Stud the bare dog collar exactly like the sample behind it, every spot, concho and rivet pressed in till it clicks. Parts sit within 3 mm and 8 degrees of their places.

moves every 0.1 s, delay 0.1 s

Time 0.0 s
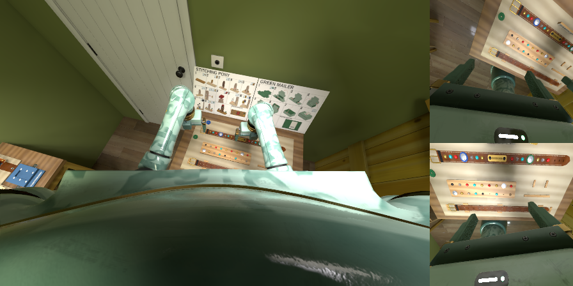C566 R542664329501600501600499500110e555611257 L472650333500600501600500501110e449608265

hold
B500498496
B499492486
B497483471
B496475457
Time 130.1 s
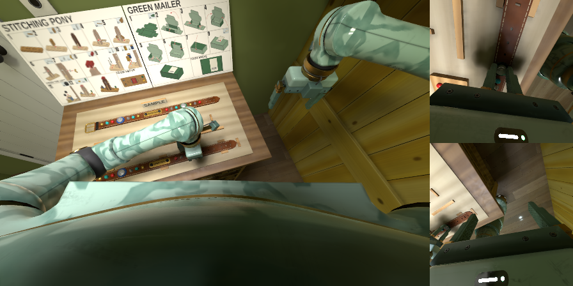C566 R561597326500600500600500500110e621541287 L481635299500600501528501404021e415597277

hold
L500504499
L500501499499500500510
L500500499500500500509
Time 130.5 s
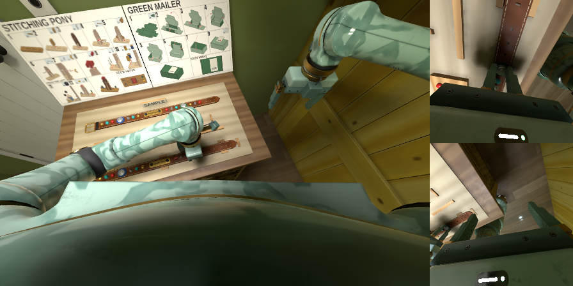C566 R561597326500600500600500500110e621542287 L481635299500600500528500404021e415597277

L500500499500500500500
hold
L500499500
L500494500
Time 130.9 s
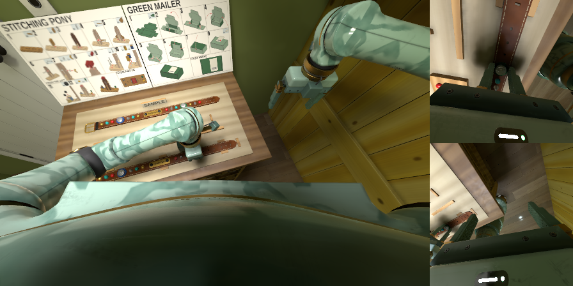C566 R561597326500600500600500500110e621541287 L481635299500600500528500404030e415597277

L498487501
L492485503e492492507
L484486508500500500492e487492504
L475490513e480492498
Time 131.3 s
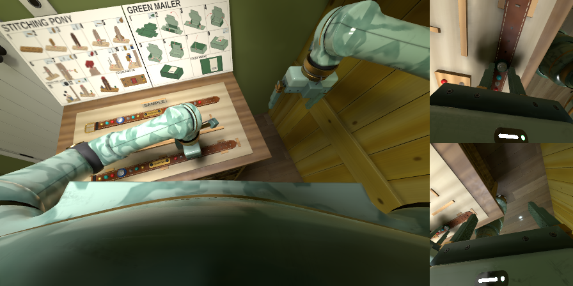C566 R561597326500600500600500500110e621541287 L480630299500600500528500404030e413594279

L467495516
L462498518
L460499520
L459500521e477494485
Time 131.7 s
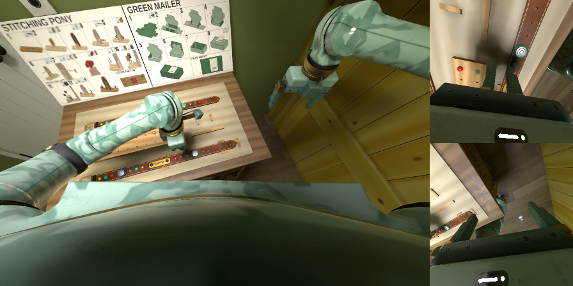C566 R561597326500600500600500500110e621541287 L465627307500600500528500404022e400589275

L459501520e480495485
L458501520e481494486
L459502520e484493488
L465502518e488494490
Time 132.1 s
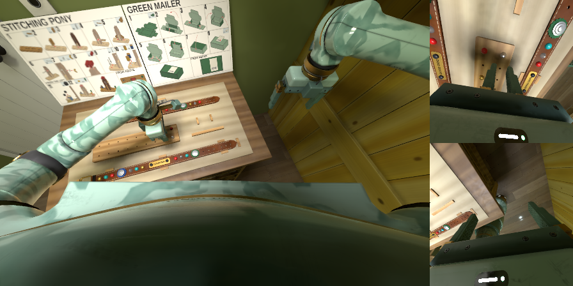C566 R561596326500600500600500500110e621541286 L449627314500600500528500404022e394587270

L472502514e492496493
L484501508
hold
hold
